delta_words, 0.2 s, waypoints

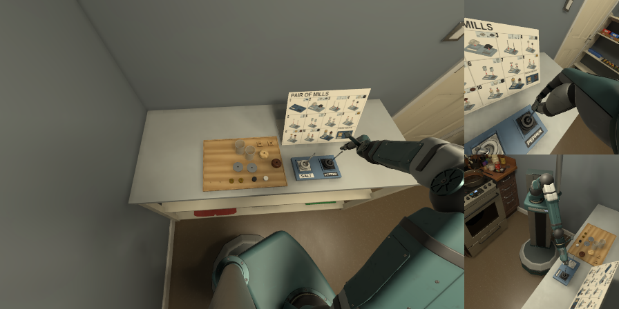R 501 666 394, -19 94 29, 84 0 55, 1, tips 15 35 125, 16 58 126, 7 44 65. Base. Head 62 62. Camera 885, 0 88 47, 100 0 0

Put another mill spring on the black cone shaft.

R right 15 up 1 cw 1 close 1t500508498i501492497m500500500 B500500500
